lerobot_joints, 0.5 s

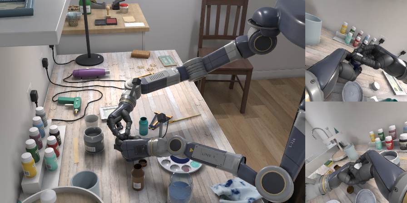R joints 21 57 -61 42 125 -51 -19, 643 0 101, -24 88 -42, 94 32 12, 0, tips 29 44 119, 17 60 124, 7 47 62, -10 43 56, -22 41 51. L joints 28 47 -81 71 0 -16 121, 651 -28 59, 32 -85 -42, -94 -33 -5, 0, tips 23 -38 121, 23 -56 123, 6 -51 121, -10 -44 55, -22 -41 51. Torso joints 499. Camera 693 847 768, -14 -84 -53, -99 16 2
{"right_j1.pos": 21.3, "right_j2.pos": 57.0, "right_j3.pos": -61.4, "right_j4.pos": 42.4, "right_j5.pos": 124.7, "right_j6.pos": -51.5, "right_j7.pos": -18.9, "right_grip.pos": 0, "right_thumb_x.pos": 29.2, "right_thumb_y.pos": 43.7, "right_thumb_z.pos": 119.4, "right_index_x.pos": 17.4, "right_index_y.pos": 60.1, "right_index_z.pos": 124.1, "right_middle_x.pos": 6.7, "right_middle_y.pos": 47.1, "right_middle_z.pos": 62.2, "right_ring_x.pos": -10.4, "right_ring_y.pos": 43.3, "right_ring_z.pos": 55.7, "right_little_x.pos": -21.8, "right_little_y.pos": 41.5, "right_little_z.pos": 50.8, "left_j1.pos": 27.8, "left_j2.pos": 46.5, "left_j3.pos": -81.0, "left_j4.pos": 70.8, "left_j5.pos": -0.2, "left_j6.pos": -16.2, "left_j7.pos": 121.1, "left_grip.pos": 0, "left_thumb_x.pos": 23.2, "left_thumb_y.pos": -37.7, "left_thumb_z.pos": 120.5, "left_index_x.pos": 23.4, "left_index_y.pos": -55.6, "left_index_z.pos": 122.8, "left_middle_x.pos": 6.5, "left_middle_y.pos": -50.6, "left_middle_z.pos": 121.4, "left_ring_x.pos": -10.1, "left_ring_y.pos": -44.0, "left_ring_z.pos": 55.3, "left_little_x.pos": -21.8, "left_little_y.pos": -41.4, "left_little_z.pos": 50.7, "t1.pos": 499.2}

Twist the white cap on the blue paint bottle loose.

{"right_j1.pos": 22.1, "right_j2.pos": 56.8, "right_j3.pos": -61.8, "right_j4.pos": 43.1, "right_j5.pos": 124.2, "right_j6.pos": -50.9, "right_j7.pos": -18.1, "right_grip.pos": 31, "right_thumb_x.pos": 19.3, "right_thumb_y.pos": 16.6, "right_thumb_z.pos": 123.6, "right_index_x.pos": 15.6, "right_index_y.pos": 82.7, "right_index_z.pos": 124.7, "right_middle_x.pos": 6.7, "right_middle_y.pos": 44.2, "right_middle_z.pos": 69.9, "right_ring_x.pos": -9.9, "right_ring_y.pos": 40.6, "right_ring_z.pos": 60.4, "right_little_x.pos": -21.8, "right_little_y.pos": 40.5, "right_little_z.pos": 53.8, "left_j1.pos": 28.3, "left_j2.pos": 46.5, "left_j3.pos": -80.8, "left_j4.pos": 70.9, "left_j5.pos": -0.2, "left_j6.pos": -16.2, "left_j7.pos": 121.2, "left_grip.pos": 0, "left_thumb_x.pos": 23.6, "left_thumb_y.pos": -78.1, "left_thumb_z.pos": 94.0, "left_index_x.pos": 19.0, "left_index_y.pos": -34.4, "left_index_z.pos": 112.6, "left_middle_x.pos": 4.6, "left_middle_y.pos": -37.3, "left_middle_z.pos": 112.4, "left_ring_x.pos": -10.0, "left_ring_y.pos": -43.4, "left_ring_z.pos": 55.4, "left_little_x.pos": -21.1, "left_little_y.pos": -40.9, "left_little_z.pos": 51.5, "t1.pos": 499.2}
